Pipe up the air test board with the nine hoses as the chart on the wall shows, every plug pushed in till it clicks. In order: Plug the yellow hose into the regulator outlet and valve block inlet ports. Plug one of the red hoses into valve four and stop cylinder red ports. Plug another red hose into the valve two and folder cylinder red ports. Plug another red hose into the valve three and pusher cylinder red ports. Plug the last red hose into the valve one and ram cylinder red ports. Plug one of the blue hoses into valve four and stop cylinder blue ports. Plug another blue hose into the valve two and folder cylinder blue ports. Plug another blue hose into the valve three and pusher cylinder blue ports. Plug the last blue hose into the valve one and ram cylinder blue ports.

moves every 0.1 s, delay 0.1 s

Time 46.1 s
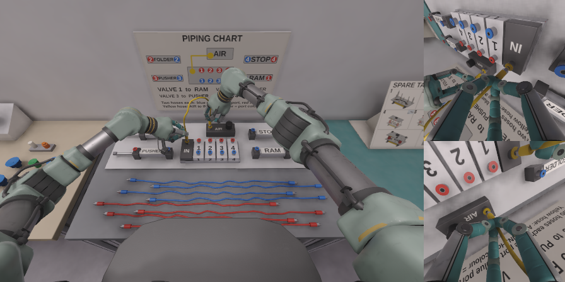C550 R496638398467592521443463574000t500495644i506501647m493502647e547577322 L467638376562568540446573458000t500504643i507500648m493498647e392600293 E500550

R502503497503500497500 L502502499496500507500
R501504496505500495500 L503501499492500513500
R501504495507500493500 L503500499489501518500
R501505495507501493500 L504500499487501521500
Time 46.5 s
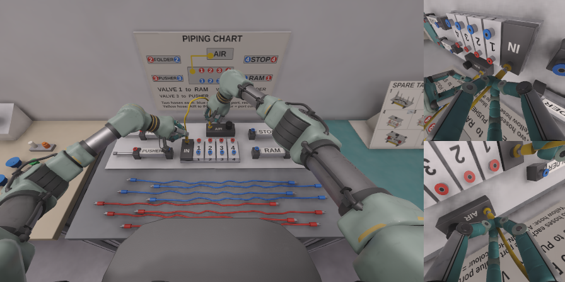C550 R496638398470592524442462572000t500495644i506501647m493502647e547578322 L467639376556574536441567455000t500504642i507499648m494498647e393599296 E500550

R502504496506501495500 L502501499487501522500
R501504496503500497500 L502501499487500523500
L501502498487500522500
L502502498487500521500
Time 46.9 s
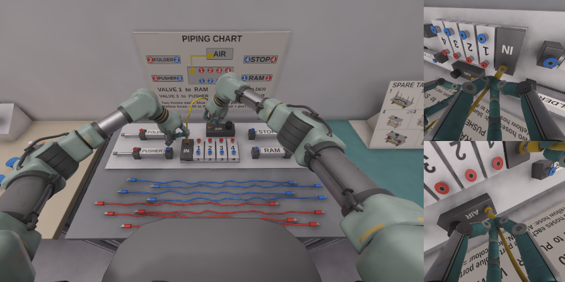C550 R495639398474592530441460570000t500495644i506502647m493502647e550579322 L468639376537590525427544448000t500503642i507499648m494497647e400590306 E500550

R502503498 L501502498491500516500
hold
hold
hold
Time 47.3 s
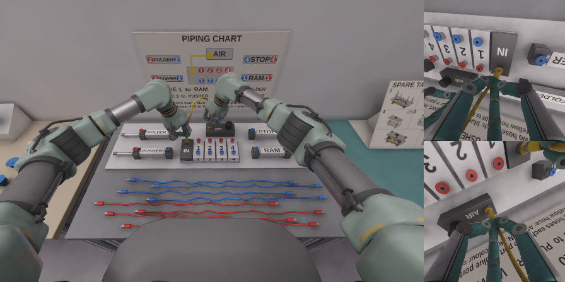C550 R495639398474592530440460570000t500495644i506502647m493502647e550579322 L468639376522596516421527445000t500503642i507499648m494497647e408583314 E500550

L498504498499500501500
hold
hold
R502504498
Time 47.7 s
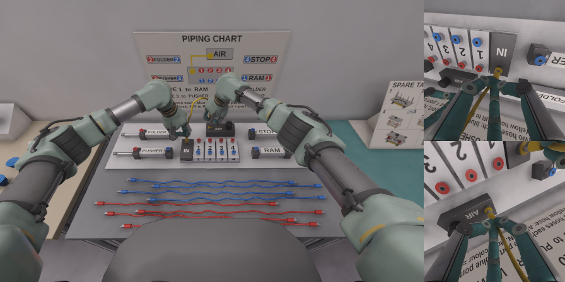C550 R495639398474592530440460570000t500495644i506502647m493502647e550579322 L468639376522596516421527445000t500503642i507498648m494497647e408583314 E500550

R502506499 L499504499499500501500
R501508498
R501510498 L500505498
R501512497 L500507498
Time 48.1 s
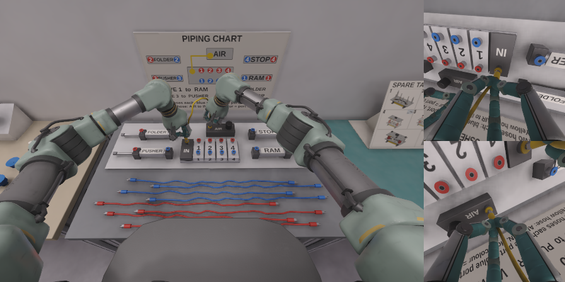C550 R495639398474592530440460570000t500495644i506502647m493502647e550579322 L467639376522596516421527444000t500503642i507499648m494497647e408583314 E500550

R502513497 L500510498
R502516496 L499512499
R502518496 L499514499
L498516499
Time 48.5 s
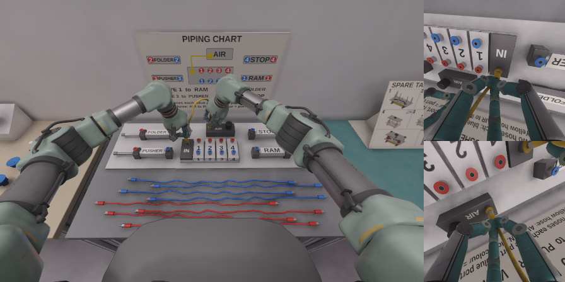C550 R496640399474591531441459569000t500495644i506502647m493502647e549580323 L467640377522596516421527445000t500503642i507499648m494497647e408584315 E500550

L498519499
R500517497t500522485i465481467m536481467
Rt500518488i469483473m532483473
Rt500514491i473485478m528485478 L495517499
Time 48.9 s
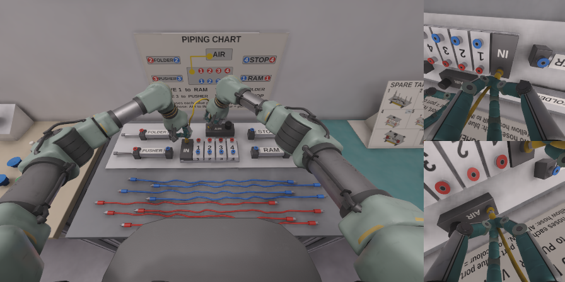C550 R496641400474591532441459569000t500496644i506502647m493503647e548581323 L468640378523596517421528445000t500503642i507498648m494497647e408585315 E500550

Rt500511494i477488484m523488484
Rt500507496i482490488m519490488
Rt500503499i487493493m513493493
Rt500501500i490495495m510495495
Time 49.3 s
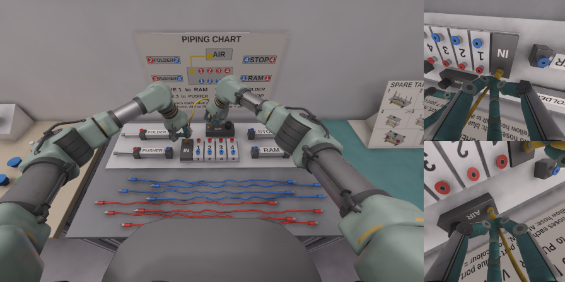C550 R496641400474591532441459569000t500495644i506504648m493504647e548581323 L468641378523596517422529445000t500503642i507498648m494497647e408585315 E500550

hold
hold
Ri490493494
hold
